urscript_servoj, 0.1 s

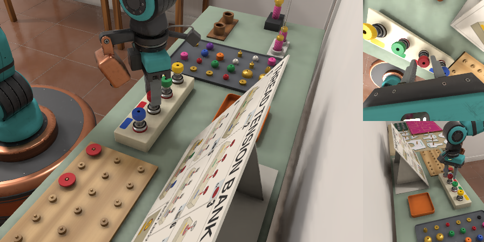R joints -15 1 107 0 72 130, 639 152 83, 0 0 -100, 90 -44 0, 37. Camera 1079 -226 536, -50 54 -68, 72 70 2
servoj([-0.2557, 0.0227, 1.8589, 0.0022, 1.2553, 2.2763])
rq_move(170)

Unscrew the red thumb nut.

servoj([-0.2555, 0.0233, 1.8568, 0.0005, 1.2578, 2.2740])
rq_move(205)
